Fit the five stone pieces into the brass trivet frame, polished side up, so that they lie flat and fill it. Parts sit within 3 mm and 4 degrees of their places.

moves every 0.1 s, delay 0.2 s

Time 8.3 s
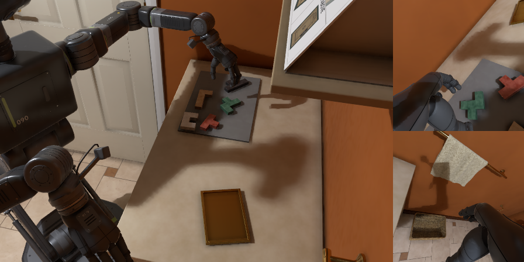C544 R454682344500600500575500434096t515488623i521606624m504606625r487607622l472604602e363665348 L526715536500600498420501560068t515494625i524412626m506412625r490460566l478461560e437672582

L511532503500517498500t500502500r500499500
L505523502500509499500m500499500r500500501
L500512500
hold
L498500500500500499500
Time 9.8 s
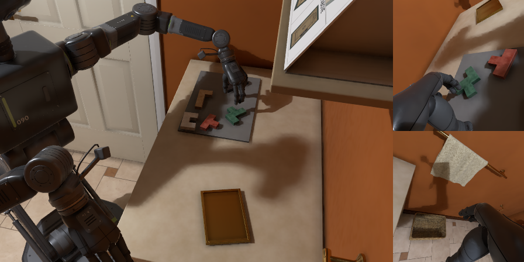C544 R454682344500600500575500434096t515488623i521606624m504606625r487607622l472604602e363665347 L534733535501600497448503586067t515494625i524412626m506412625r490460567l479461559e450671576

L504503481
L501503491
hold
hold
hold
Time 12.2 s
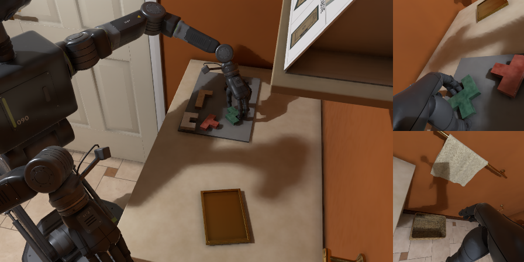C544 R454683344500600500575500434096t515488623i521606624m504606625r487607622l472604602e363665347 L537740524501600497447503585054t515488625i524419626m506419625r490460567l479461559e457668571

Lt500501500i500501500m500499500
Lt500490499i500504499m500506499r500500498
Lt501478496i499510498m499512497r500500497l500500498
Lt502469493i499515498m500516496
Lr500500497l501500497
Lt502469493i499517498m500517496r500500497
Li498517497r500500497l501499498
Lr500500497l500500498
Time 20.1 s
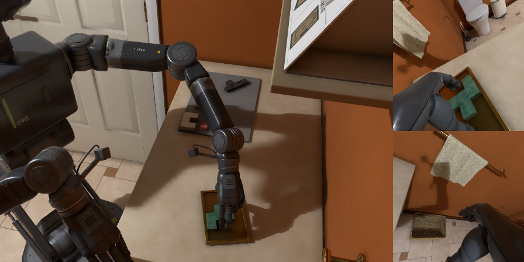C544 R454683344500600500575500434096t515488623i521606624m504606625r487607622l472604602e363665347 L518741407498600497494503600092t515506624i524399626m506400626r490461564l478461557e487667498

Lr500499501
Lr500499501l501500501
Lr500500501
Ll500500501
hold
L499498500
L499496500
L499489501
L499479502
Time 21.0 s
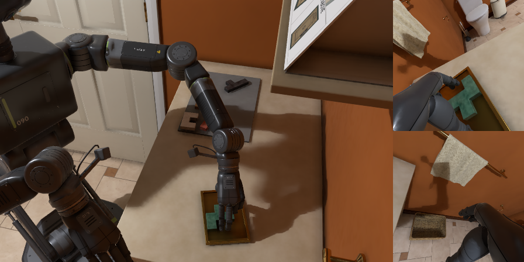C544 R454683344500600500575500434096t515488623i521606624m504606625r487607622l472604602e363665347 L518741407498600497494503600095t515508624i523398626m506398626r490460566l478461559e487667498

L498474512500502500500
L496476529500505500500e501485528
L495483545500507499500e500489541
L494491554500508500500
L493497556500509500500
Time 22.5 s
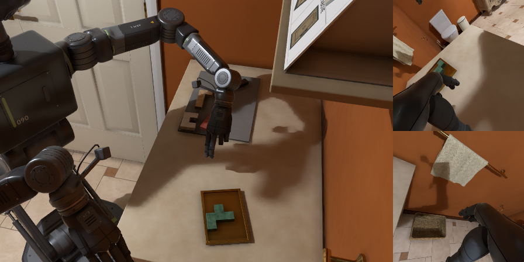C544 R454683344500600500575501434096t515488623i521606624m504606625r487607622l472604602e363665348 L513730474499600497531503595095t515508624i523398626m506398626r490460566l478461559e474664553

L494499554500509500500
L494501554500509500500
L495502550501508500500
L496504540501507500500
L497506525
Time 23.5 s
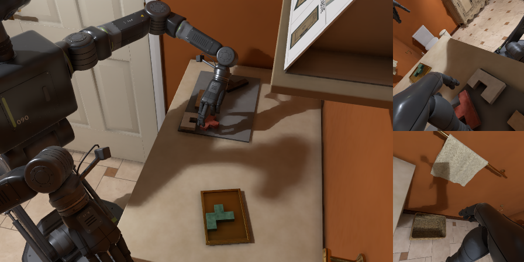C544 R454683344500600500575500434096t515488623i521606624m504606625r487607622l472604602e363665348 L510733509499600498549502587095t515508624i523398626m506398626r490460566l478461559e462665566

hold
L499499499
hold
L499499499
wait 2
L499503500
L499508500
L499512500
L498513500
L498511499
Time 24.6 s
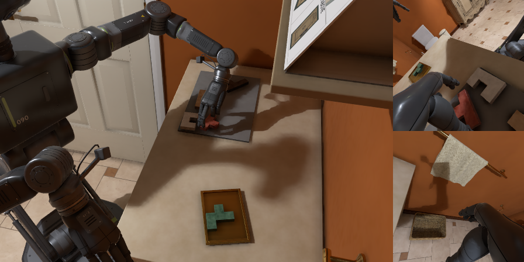C544 R454683344500600500575500434096t515488623i521606624m504606625r487607622l472604602e363665348 L510735509499600498549502587095t515508624i523398626m506398626r490460566l478461559e463665566

L499508499
L499504500
hold
hold
Lt500496501m500502500
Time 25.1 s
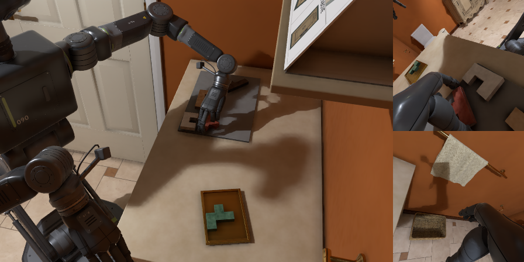C544 R454683344500600500575500434096t515488623i521606624m504606625r487607622l472604602e363665348 L510740509498600499549502587095t515508624i523398626m506398626r490460566l478461559e464666564

Lt500494501i500503500m500504500
Lt500495500
Lt500497500i500503500m500504500
Lt500498499i501503499m500504499
Lt500496500i500504500m500504500
Li500504500m500505500
Lt499500500i500505500m501500500
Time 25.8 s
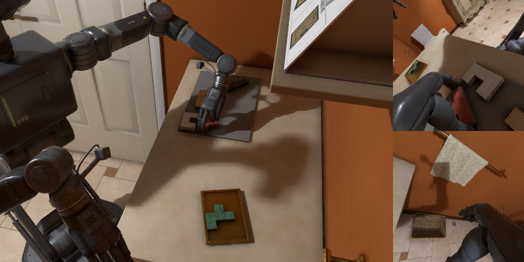C544 R454683344500600500575500434096t515488623i521606624m504606625r487607622l472604602e363665348 L510740509499600498549502587082t515501624i524404626m506405625r490460566l478461559e464666564

Lt500499500i501500500
Lt500486501i500504501m500505500r500499499l501500499
Lt501473500i499510501m499512499r500500497l501500497
Lt502467498i498516501m499516499
Lm500516499r500500497
Lt502468498i499516501m500517499r500500497l500500498
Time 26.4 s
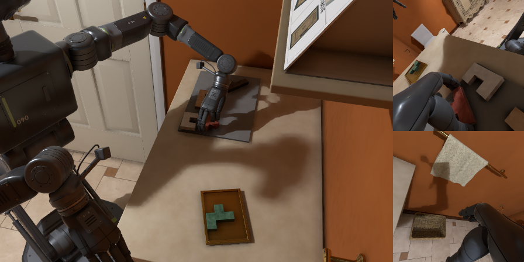C544 R454683344500600500575500434096t515488623i521606624m504606625r487607622l472604602e363665348 L510740509499600498549502587078t515499625i524406626m506405625r490460565l479461558e464666564

Ll500500498
Lr500500497l500499498
Lr500500497l501499498
L499497500
L499493499r499499498l500499498
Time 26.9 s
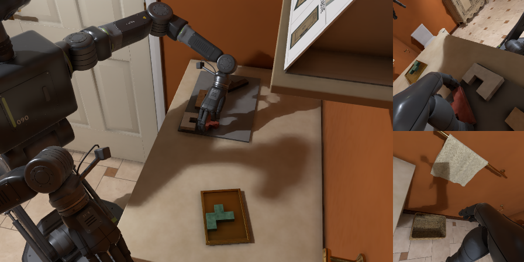C544 R454683344500600500575500434096t515488623i521606624m504606625r487607622l472604602e363665347 L510740509499600499549502587077t515498625i523406626m506406625r491460559l479460554e464666564

L499483497500499499500
L499475492500496499500
L500477473500486500500t501468497r500499499l500499499
L502484453500476500500
L503492440500470500500
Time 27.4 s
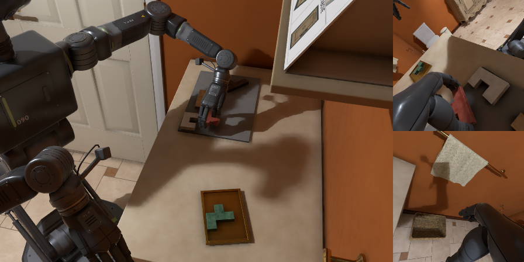C544 R454683344500600500575500434096t515488623i521606624m504606625r487607622l472604602e363665347 L511734506499600499545502589077t515498625i523406626m506406625r490459557l478459552e463665566

L504496436500467500500r500499499
L503499436500467500500
L503498439500468499500
Re501499500 L502498442500470499500e521495475
L502497446499472499500
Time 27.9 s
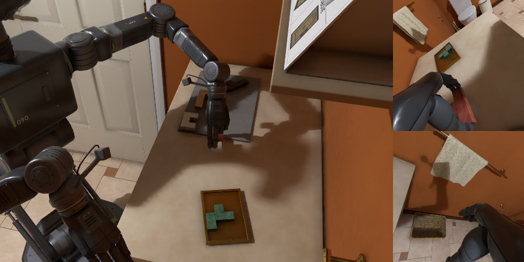C544 R454683344500600500575500434096t515488623i521606624m504606625r487607622l472604602e363665348 L512732476499600500493500600077t515498625i523406626m506406625r490458556l478458551e467665561

L503497448500473499500
L502498448500473499500
L503498446500473498500e524503454
L503498443499471498500
L503499438500468499500
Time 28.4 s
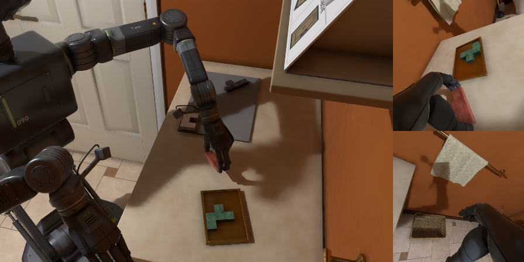C544 R454683344500600500575500434096t515488623i521606624m504606625r487607622l472604602e363665347 L514731449500600500447500584077t515498625i523406626m506406625r490458556l478458551e478663545

L504498434500466499500
L504499433500465499500
L504498432500464498500e502504407
L503499434500465498500e491504404
L503499437500467498500
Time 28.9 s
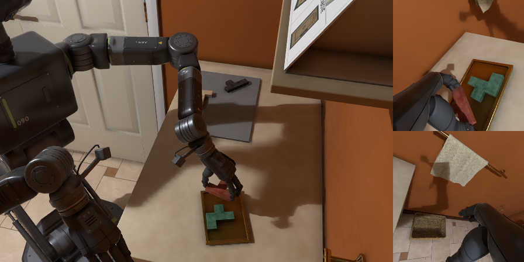C544 R454683344500600500575500434096t515488623i521606624m504606625r487607622l472604602e363665347 L516731417500600499409500542077t515498625i523406626m506406625r490458556l478458551e488666510

L502502445500471499500
L501507461501479499500
L499512480501488499500t500469497m501517498r500499500
L499510494500495499500
hold
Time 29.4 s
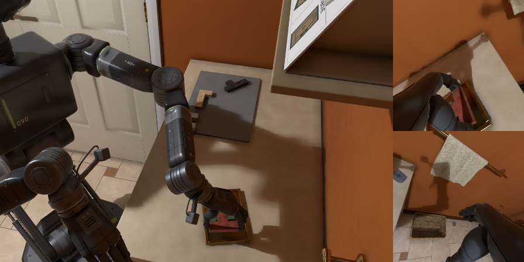C544 R453683343500600500575501434096t515488623i521606624m504606625r487607622l472604602e363665347 L517734389501600500400501494077t515498625i524406626m506406625r490458556l478458551e476671465

L501499501
hold
hold
hold
hold
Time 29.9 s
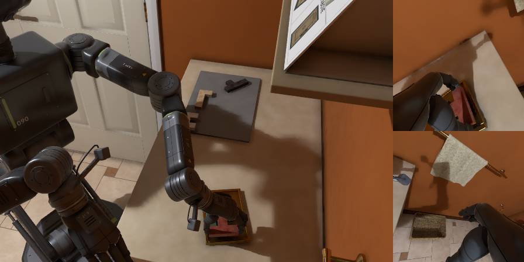C544 R453683344500600500575500434096t515488623i521606624m504606625r487607622l472604602e363665347 L518736389502600500400502493077t514498624i524406626m507406625r490457556l478458551e476672464

L499499502
Lt502468498i498516500
hold
L500498502
hold
hold
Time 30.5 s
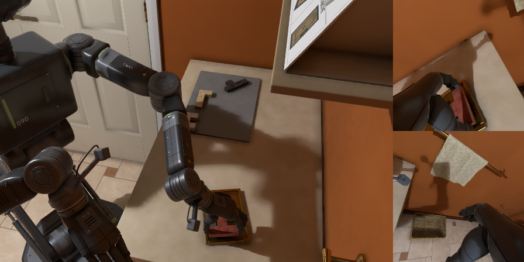C544 R454683343500600500575500434096t515488623i521606624m504606625r487607622l472604602e363665347 L517736389502600500400502493077t514499624i524407626m507406625r490457556l478458551e476672465

Lt503467498i499515501m499516499r499502503
hold
Lr500502503
Lr500502503
Lt501468497r500502502
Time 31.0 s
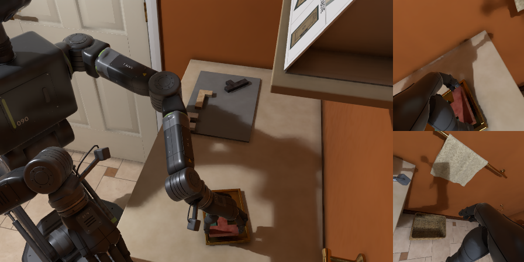C544 R454683343500600500575500434096t515488623i521606624m504606625r487607622l472604602e363665347 L518736389502600500400502493077t515498625i524406626m506406625r490459559l478458551e476672465

Lr500502502
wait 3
L499500501499499500500
L498501502
L498503502
L499505502
L499507501
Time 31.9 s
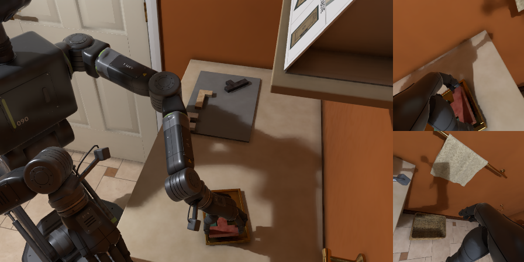C544 R454683343500600500575500434096t515488623i521606624m504606625r487607622l472604602e363665347 L517736389502600499400502492077t515498625i524406626m506406625r490462561l478458551e476672465

L499507501
L499505500
L499502500
hold
L499499500
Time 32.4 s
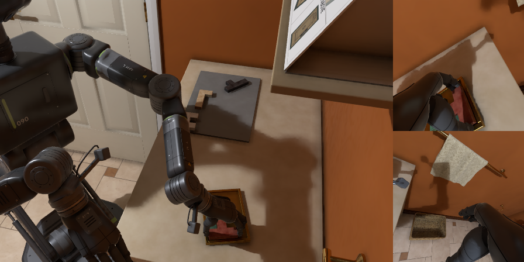C544 R454683343500600500575500434096t515488623i521606624m504606625r487607622l472604602e363665347 L517740389502600499400502492077t515498625i524406626m506406625r490462561l478458551e475675464

hold
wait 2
L499499501t501484500i499508501m500508500r500501501
Lt501500500i500500501m500501500r500500501
Lt500501500i500499500m500499500r500499500
Lt500501500i500499500m500499500r500499499
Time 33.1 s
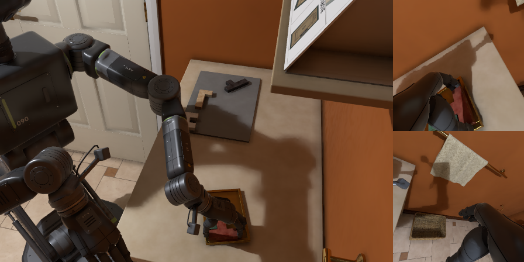C544 R454683343500600500575500434096t515488623i521606624m504606625r487607622l472604602e363665347 L517741389502600499400502492078t515499624i524406626m506406626r490463562l478458551e475675464

Lt500501500i500498500m500498500
Lt500502500i500497500m500497500
Lt500508500i500496500m500493500r500500502l500502502
Lt500508500i500496500m500495500r500499503l500501503
Lt500505500r500499503l501502505
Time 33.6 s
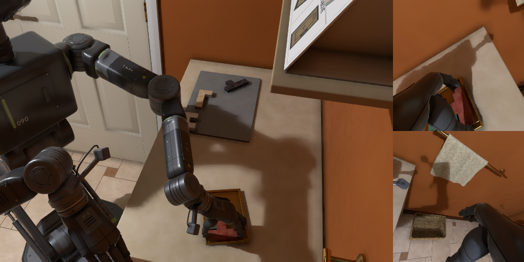C544 R453683343500600500575500434096t515488623i521606624m504606625r487607622l472604602e363665347 L517740389502600499400502492085t515502624i524402626m506402626r490462561l478458551e475675464

Lr500498503l500501503
Lr500499501
Lr500499501l500500502
Lt500499500
hold
L499498501l500500502
L499496501
L500491501
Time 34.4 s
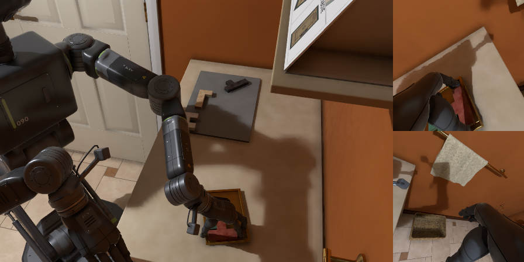C544 R453683343500600500575500434096t515488623i521606624m504606625r487607622l472604602e363665347 L517740389502600499400502492094t515508624i524400626m507398626r490460566l478460558e475675464

L500485501l501501501
L499481501
L499482502e502488501
L499487502
hold
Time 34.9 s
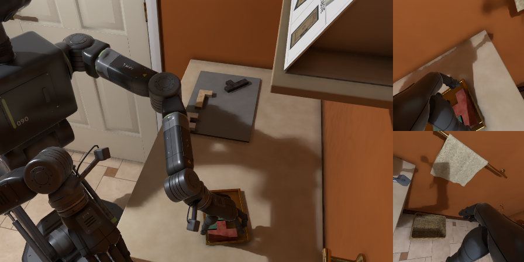C544 R453683343500600500575500434096t515488623i521606624m504606625r487607622l472604602e363665347 L517735389502600499400502492094t515508624i524400626m507398626r490460566l479461560e476671465

hold
hold
L499498509t500493500i500501499m500505499
L498498519500501500500t500488500i500507499m500510499
L497498535t500487500i500507499m500512500
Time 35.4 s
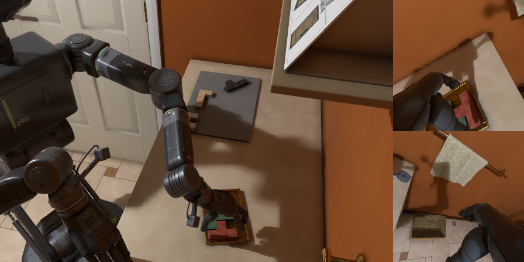C544 R453683343500600500575500434096t515488623i521606624m504606625r487607622l472604602e363665347 L517733389502600499400502492094t515508624i524400626m507398626r490460566l479461560e476670465

L495498548500502500500t500488500i500505498m500513500
L494498560500503500500t500487500i500507499m500512500
L493498567500504500500t500487500i500511500m500512500e516492568
L493498569500504500500i500513500m500511500e510492569
L492498569500503500500t500498500i500512500m500505500e504494569
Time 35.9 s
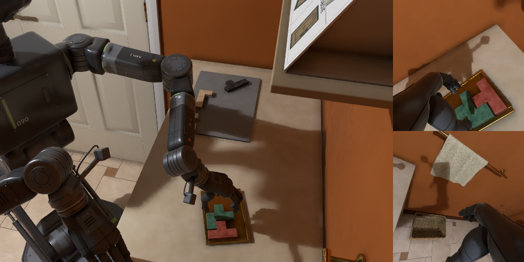C544 R454683344500600500575500434096t515488623i521606624m504606625r487607622l472604602e363665347 L515732411503600499400503496058t515487624i523412625m506417625r490460566l479461560e487667493

L492499570501503500500t500498500i500505500m500504500e498497570
L492499570501504500500t500502500i500501500m500500501e491498572
L493498569500504500500t500495500i500501500m500503500l500500499e484498572
L493498570500503500500t500499500i500502500m500501500e478497570
L492499569501503500500t500496499i500503500m500503499
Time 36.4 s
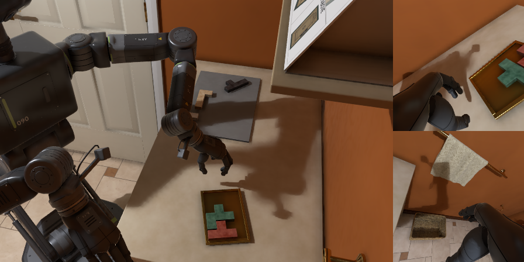C544 R454683344500600500575501434096t515488623i521606624m504606625r487607622l472604602e363665347 L512732443504600499400504502042t515482624i523424625m506425625r490460566l479461560e486665521

L492498568501504500500t500501500m500499500
L492497567501504500500m500499500l500500501
L492498569500503500500
L492498569500503500500
L492498569500503500500
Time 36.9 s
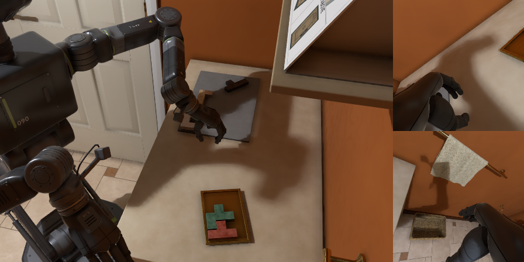C544 R454682344500600500575500434096t515488623i521606624m504606625r487607622l472604602e363665347 L510731478504600499400504508038t515480624i523427625m506426625r490460566l479461559e470665557

L492497568501504500500
L492497568501504500500
L492498568500503500500e433496526
L493499566500503499500
L493500561500503499500
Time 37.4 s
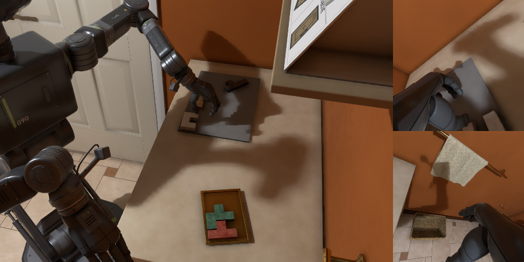C544 R454683344500600500575500434096t515488623i521606624m504606625r487607622l472604602e363665347 L506730514504600499401504515039t515480624i523427625m506426625r490460566l479461560e438665582

L494502551501503500500
L496505537
L498507522500501500500
L499505509
hold
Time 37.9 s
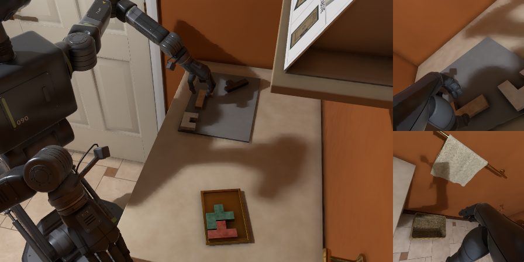C544 R453682344500600500575500434096t515488623i521606624m504606625r487607622l472604602e363665347 L504732542504600499402505519039t515480624i523427625m506426625r490460566l479461560e415659588

hold
hold
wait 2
L500499497
hold
hold
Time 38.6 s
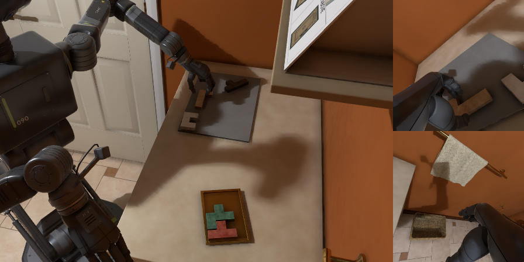C544 R453682344500600500575500434096t515488623i521606624m504606625r487607622l472604602e363665347 L503733545505600499402505520039t515480624i523427625m506426625r490460566l479461560e414658588

L500499499
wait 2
L500503499
L500508499e501507501
L500511499
L500512499
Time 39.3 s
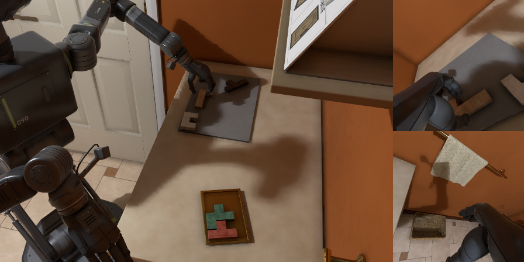C544 R453682344500600500575500434096t515488623i521606624m504606625r487607622l472604602e363665347 L504734544505600499402505520039t515480624i523427625m506426625r490460566l479461560e415659588

L499512499
L499509499
L499504499
hold
hold
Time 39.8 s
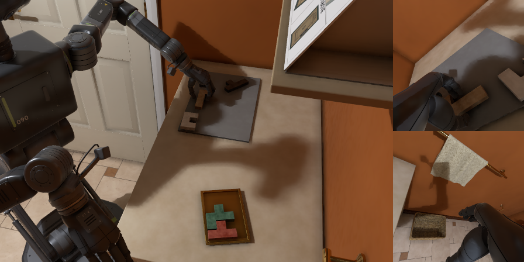C544 R453683344500600500575500434096t515488623i521606624m504606625r487607622l472604602e363665347 L504740544504600499402505520039t515480624i523427625m506426625r490460566l479461560e416662588

Lt500497500i500503500m500503500
L500499499t500495500i500505500m500505500
Lt500495500i500505500
Lt500495500i500505500m500505500
Lt500496500i500505500m500505500
Lt500496500i500505500m500505500
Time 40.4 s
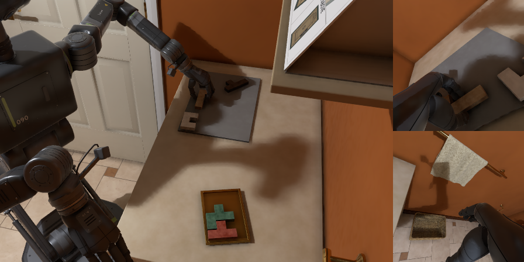C544 R453682344500600500575500434096t515488623i521606624m504606625r487607622l472604602e363665347 L504740544505600499402505520030t515476624i523432625m506431625r490460566l479461560e416662588

Lt500501500i500501500m500505500
Lt500494499i500503499m500502499l500500499
Lt501482495i499508497m499507497r500500498l500500498
Lt503471490i498513496m499511495r500500497l501500497
Lt503470489i498514496m499513495r500500497
Li498515495m500514494r500500497l501499497
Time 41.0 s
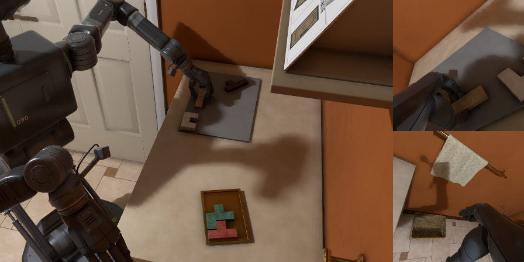C544 R453682344500600500575500434096t515488623i521606624m504606625r487607622l472604602e363665347 L504740544504600499402505520022t515473624i524435625m506435625r490460565l479461559e416662588

Lr500500497
Lr500500497l500500498
Lr500500497l500500498
L499496499
L499492499t503471489r500499497l500499498
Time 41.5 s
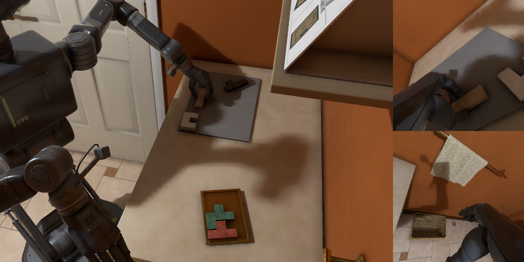C544 R453682344500600500575500434096t515488623i521606624m504606625r487607622l472604602e363665347 L504740544505600499402505520021t515472624i524436625m507436625r490460561l479460555e416662588

L500483496501501500500
L501476490501503500500
L503478472500508500500r499499499l500499499
L506485454500514500500e525500496
L508493443500518500500e536505493
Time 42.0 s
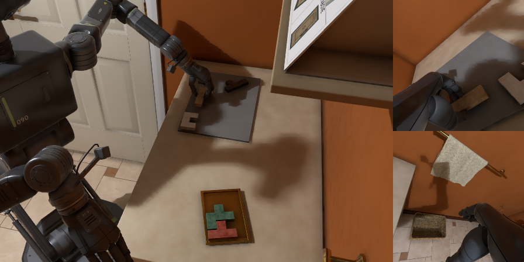C544 R453682344500600500575500434096t515488623i521606624m504606625r487607622l472604602e363665347 L504735543504600499402505521021t515472624i524436625m507435625r491459557l479459552e416660588

L509497442500518500500r500499499l500499499e539506491
L508499442500518500500
L507498442500518500500
L507497442500518500500
L508498442500518500500
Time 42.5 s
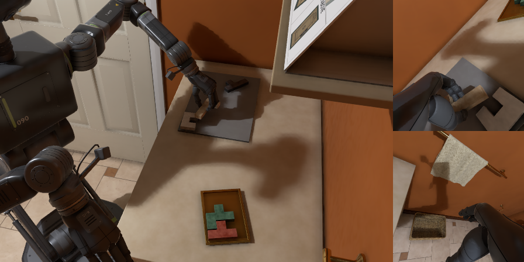C544 R454683344500600500575500434096t515488623i521606624m504606625r487607622l472604602e363665347 L508732516504600498412504548021t515472624i524436625m507435625r490458556l478458551e433661584

L508499442500518500500
L507498442500518500500
L507498442500518500500
L507498442499518500500
L507498443499518499500
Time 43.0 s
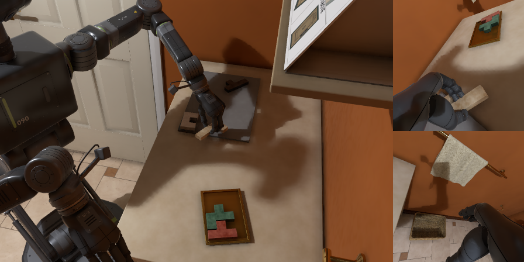C544 R454683344500600500575500434096t515488623i521606624m504606625r487607622l472604602e363665347 L511731486502600498432503573021t515472624i524436625m507435625r490458556l478458551e456664571

L507497443499518499500e535503459
L507497442500518499500e533502455
L507497443500517499500
L506499443499518500500
L507498443499518500500
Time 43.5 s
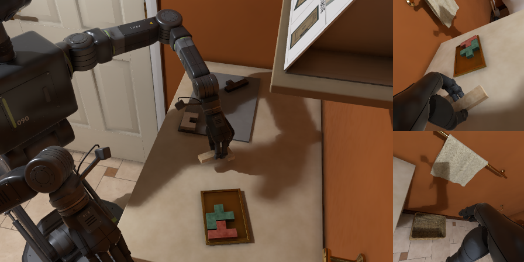C544 R454683344500600500575500434096t515488623i521606624m504606625r487607622l472604602e363665347 L516731457501600496459504591021t515472624i524436625m507435625r490458556l478458551e475667550

L506500447499517499500
L505503452499515499500
L503508467499510499500
L501510483499505499500
L500507496
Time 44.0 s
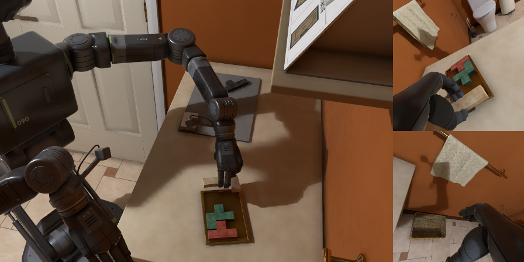C544 R454683344500600500575500434096t515488623i521606624m504606625r487607622l472604602e363665347 L519733427500600495490504599021t515472624i524436625m507435625r490458556l478458551e486673521

hold
hold
hold
hold
hold
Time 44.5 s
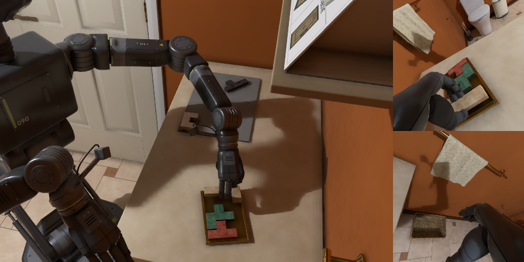C544 R454682344500600500575500434096t515488623i521606624m504606625r487607622l472604602e363665347 L520736424500600495493505600021t515472624i524436625m507435625r490458556l478458551e486674519

hold
L498498501
hold
L498498501
hold
hold
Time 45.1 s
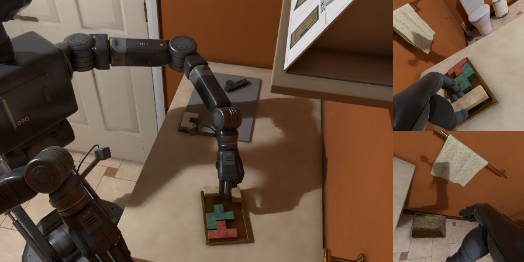C544 R454683344500600500575500434096t515488623i521606624m504606625r487607622l472604602e363665347 L519736424500600495493505600021t515472624i524436625m507435625r490458556l478458551e486674520

hold
Lt504471489r500502504
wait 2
Lr500502503
Lr500503502
Lr500503502
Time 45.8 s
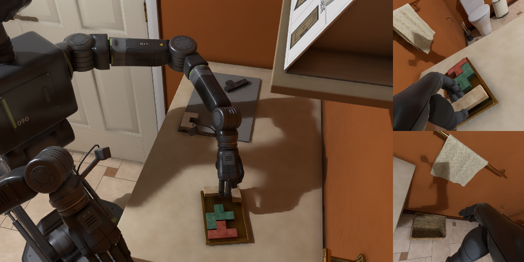C544 R454683344500600500575500434096t515488623i521606624m504606625r487607622l472604602e363665347 L519736425500600495493505600021t516472624i524436625m507436625r490460560l478458551e486674520

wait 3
L498498500501500499500
L498499500
L498501499501501499500
L499504499
L499506500
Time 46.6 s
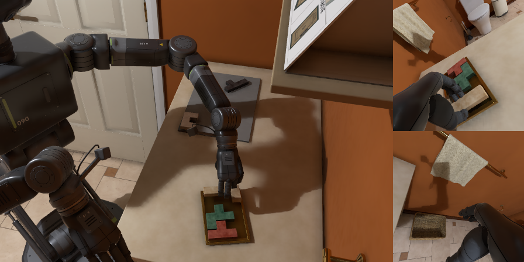C544 R454683344500600500575500434096t515488623i521606624m504606625r487607622l472604602e363665347 L519736425501600496493504600021t516472624i524436625m507436625r490463562l478458551e486674519

L499506501
L498505501
L498503500
L499501500
hold
